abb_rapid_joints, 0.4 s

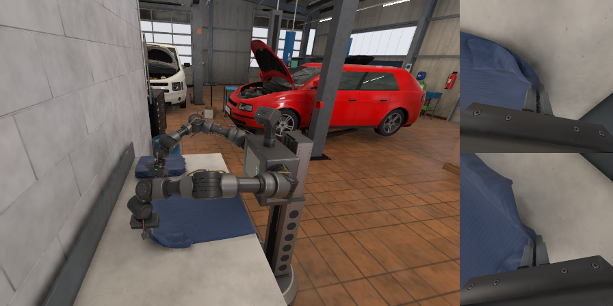R joints 110 21 -127 77 -43 23 -81, 674 -176 68, 20 29 -94, 82 -57 0, 3. L joints 107 18 -129 59 -52 45 47, 672 206 69, -3 -33 -94, 100 -9 0, 3. Torso joints 632. Base. Camera 506 1004 805, -21 -89 -40, -98 21 4
T_ROB_R: MoveAbsJ [110.1,21.5,-126.8,77.2,-43.3,23.0,-81.0], vmax, fine, tool0;
T_ROB_R: g_MoveTo 2.6;
T_ROB_L: MoveAbsJ [106.9,17.8,-129.0,59.0,-52.0,45.5,46.9], vmax, fine, tool0;
T_ROB_L: g_MoveTo 3.3;
Set_torso [632.3];
Set_base [0.0,0.0,0.0];

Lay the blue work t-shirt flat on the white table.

T_ROB_R: MoveAbsJ [108.4,19.8,-126.1,71.4,-45.1,27.4,-90.7], vmax, fine, tool0;
T_ROB_R: g_MoveTo 0.0;
T_ROB_L: MoveAbsJ [106.0,15.5,-130.7,54.3,-51.6,47.7,46.0], vmax, fine, tool0;
T_ROB_L: g_MoveTo 6.0;
